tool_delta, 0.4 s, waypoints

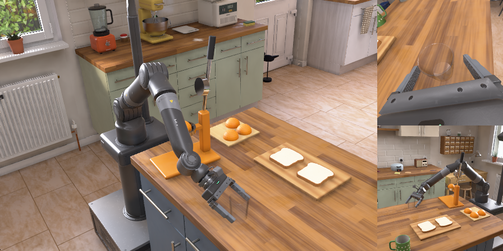R 122 843 933, 72 54 -43, -52 0 -86, 110. Camera 882, -3 49 87, 100 5 0

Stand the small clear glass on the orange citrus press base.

R500500500500500500451
